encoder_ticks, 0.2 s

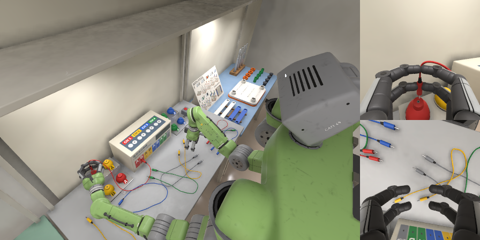R joints 8 -28 76 65 119 149 6, 443 -249 101, 0 0 -100, -26 97 0, 33, tips 18 -25 131, 18 24 131, -18 24 130, -18 -25 131. L joints 14 18 19 46 110 -45 2, 779 210 159, 91 -41 0, -41 -91 1, 0, tips 18 7 130, 18 -6 131, -18 -10 129, -18 10 129. Torso joints 716. Base. Camera 112 393 977, 41 -61 -68, -82 -58 3
2139,1728,2913,2786,3404,3738,2120,33,18,-25,131,18,24,131,-18,24,130,-18,-25,131,2206,2252,2269,2574,3297,1539,2072,0,18,7,130,18,-6,131,-18,-10,129,-18,10,129,716,0,0,2048

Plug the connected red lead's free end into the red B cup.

2139,1728,2913,2786,3404,3738,2120,34,18,-25,131,18,24,131,-18,25,130,-18,-25,131,2205,2272,2238,2562,3331,1534,2029,0,18,-12,115,18,23,105,-18,16,109,-18,-16,108,716,0,0,2048
